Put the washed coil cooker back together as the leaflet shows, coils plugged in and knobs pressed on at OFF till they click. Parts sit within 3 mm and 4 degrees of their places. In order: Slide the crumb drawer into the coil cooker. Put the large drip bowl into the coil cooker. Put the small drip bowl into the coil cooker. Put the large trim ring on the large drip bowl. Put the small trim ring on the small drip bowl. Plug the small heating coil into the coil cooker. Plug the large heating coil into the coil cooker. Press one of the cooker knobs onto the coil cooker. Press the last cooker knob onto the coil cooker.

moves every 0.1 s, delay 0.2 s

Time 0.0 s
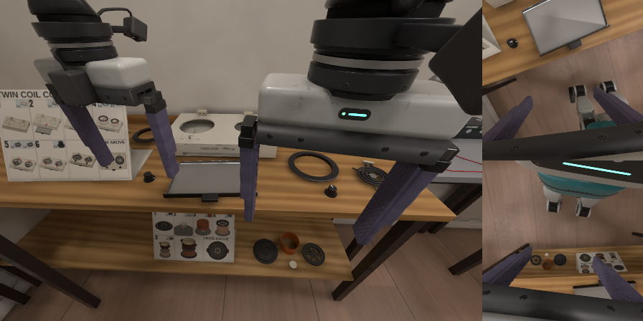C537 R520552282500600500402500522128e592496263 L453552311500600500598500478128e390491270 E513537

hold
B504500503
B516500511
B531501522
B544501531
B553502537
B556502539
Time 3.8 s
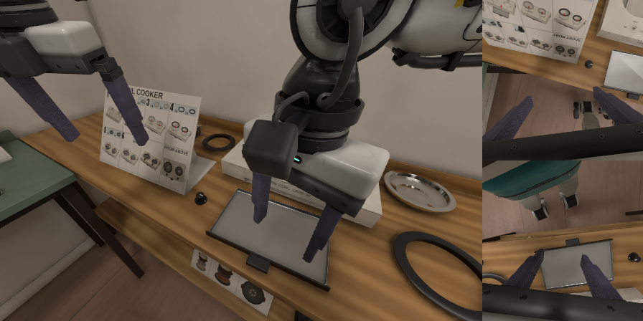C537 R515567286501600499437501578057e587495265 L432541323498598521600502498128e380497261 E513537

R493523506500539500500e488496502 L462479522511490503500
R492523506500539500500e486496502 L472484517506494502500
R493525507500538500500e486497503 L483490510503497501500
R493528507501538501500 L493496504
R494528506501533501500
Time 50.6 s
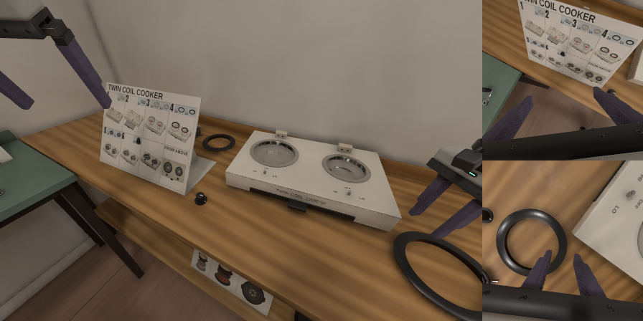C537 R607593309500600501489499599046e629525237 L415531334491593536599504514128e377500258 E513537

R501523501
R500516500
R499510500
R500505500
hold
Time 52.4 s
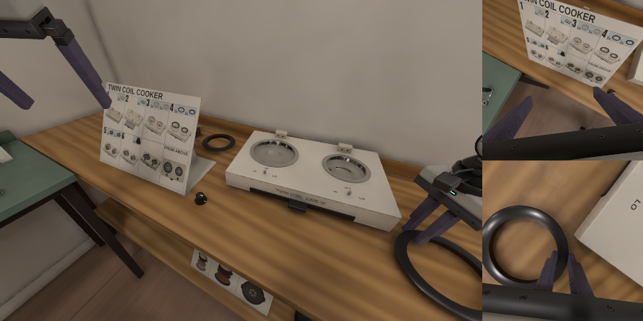C537 R607602309499600500489500599022e629527237 L415531334491593536599504514128e377500258 E513537

R513462492
R507460495
R492461505
R479463514
R472466517499500500500
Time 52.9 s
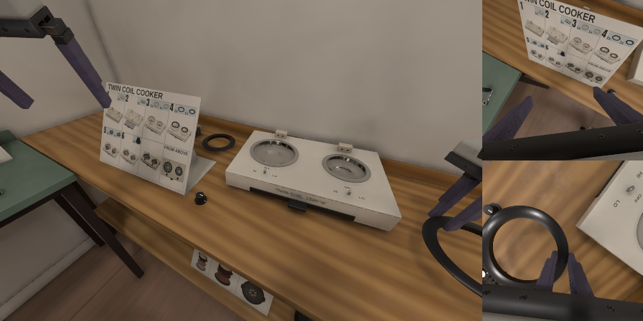C537 R610582307500600501489499599022e628521235 L415530334491593536599504514128e377500258 E513537

R474473516e484482522
R480482514e487486516
R488491509
R495497504
hold
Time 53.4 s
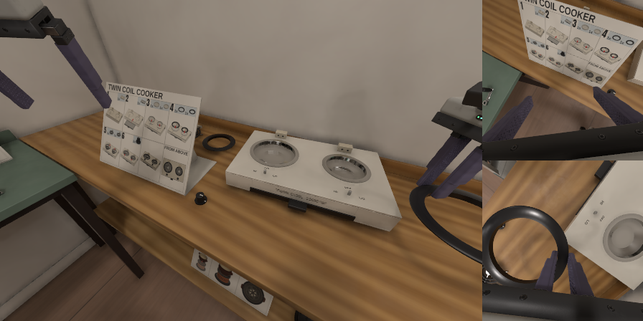C537 R598568315500600500489500599022e621514245 L415531334491593536599504514128e377500258 E513537

hold
hold
B499500503
B497500514
B494500530
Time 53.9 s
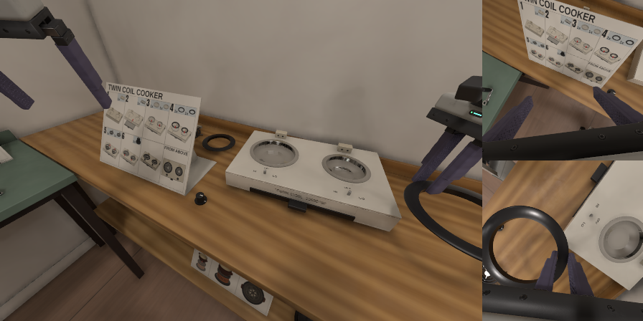C537 R597568315500600500489500599022e621514246 L415531334491593536599504514128e377500257 E513537

R498499500 L498500499 B491499546
B488499557
R499499500 L499500499 B487499565
R499499500 B486499569
B486499569
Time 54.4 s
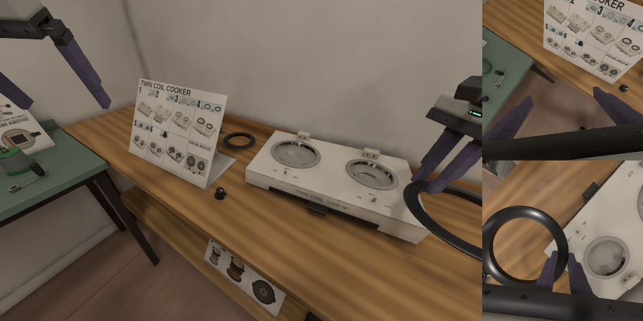C537 R597568315500600500489500599022e620514248 L415531333491593536599504514128e375501253 E513537

R500500500 B487500564
B489500556
B491499545
B494499531
R501500499 B497500514
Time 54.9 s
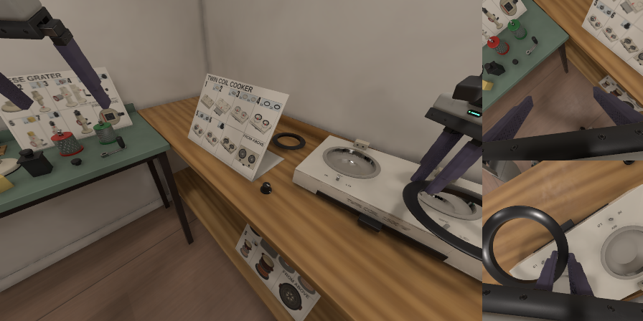C537 R597568316500600500489500599022e621514247 L415531333491593537599504514128e376501255 E513537

R502500499 L502500501
hold
hold
hold
R503498507500512500500
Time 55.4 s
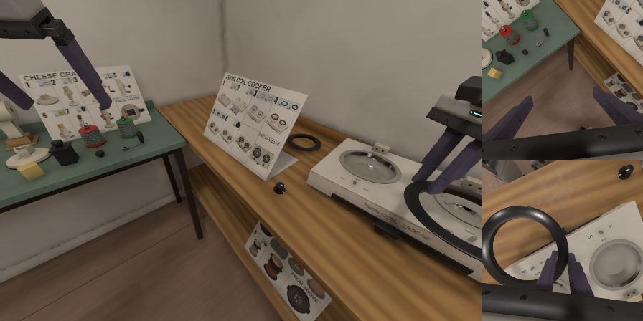C537 R597568315500600500489500599022e621514245 L415531334491593536599504514128e377500258 E513537

R507497514501524500500
R509497517501532500500
R509497517501537499500
R508498516501539499500
R508499515501539499500
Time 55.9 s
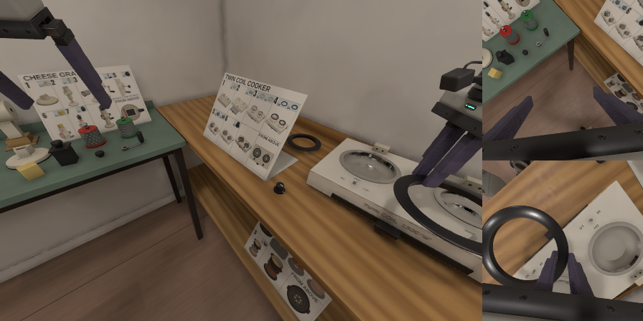C537 R600567321500600501528499596022e618513250 L415531334491593536599504514128e377500258 E513537

R508500514501539499500e491495508
R508502513501540499500e491495508
R507502512501540499500e491497510
R507503512501539499500e491499510
R507505512501539499500e491500511
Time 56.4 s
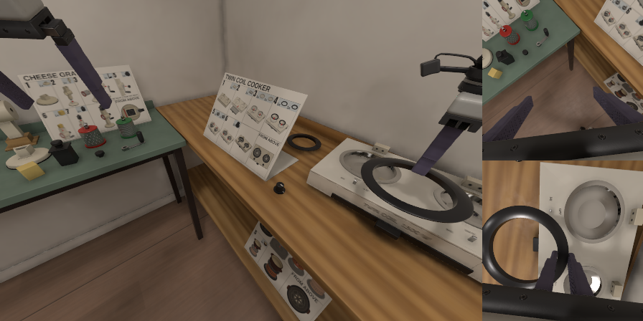C537 R604567329502600501586497550022e613511255 L415531334491593536599504514128e377500258 E513537

R506506511500539499500e489501513
R506507511500539499500
R506508511500539499500
R506508511500539499500
R506510511500539499500
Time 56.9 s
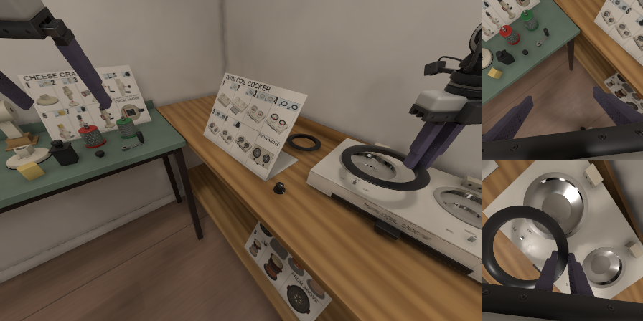C537 R608570335505600499597495478022e607512262 L415531334491593536599504514128e377500258 E513537

R506513511500539499500
R506515510499538499500
R504516507499529499500
R502514504500518499500
R501508502501508499500
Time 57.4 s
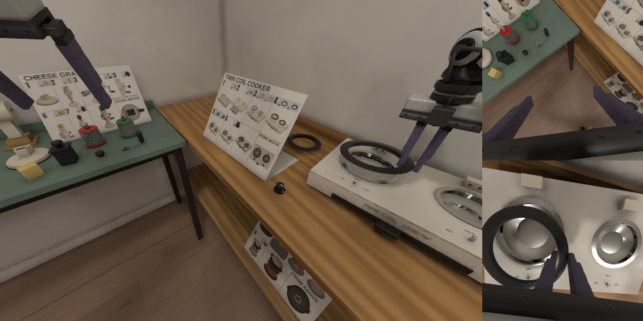C537 R611577341504600494558493418022e598518271 L415531334491593536599504514128e377500257 E513537

hold
hold
hold
hold
hold
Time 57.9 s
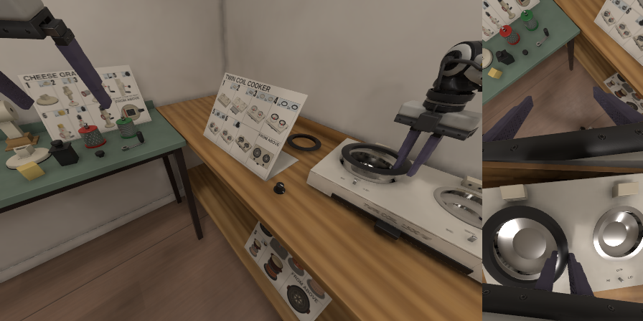C537 R612580342504600494548493413022e599519271 L415531334491593536599504514128e377500258 E513537

R501507500
R502515499500501501500
R502515500
R500509501
R498505504501500500500
R497504506502500500500
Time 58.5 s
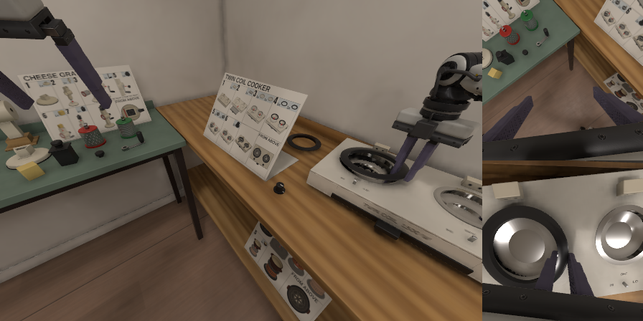C537 R612585342503600494547493412022e600521271 L415531334491593536599504514128e377500258 E513537

R498505504503499501500
R500506501503499502500
R501505499503500502500
R501505497503500502500
hold
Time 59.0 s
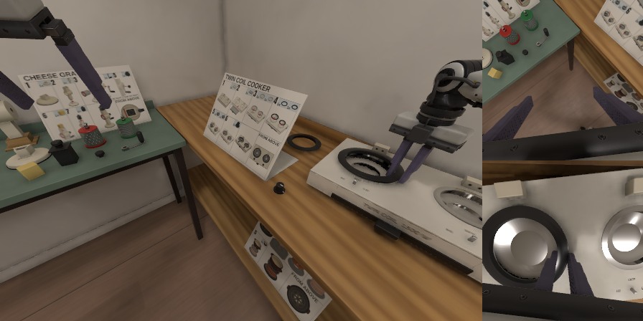C537 R611588343501600498548498412022e603522269 L415531334491593536599504514128e377500258 E513537

hold
hold
hold
hold
R500500500500500500513
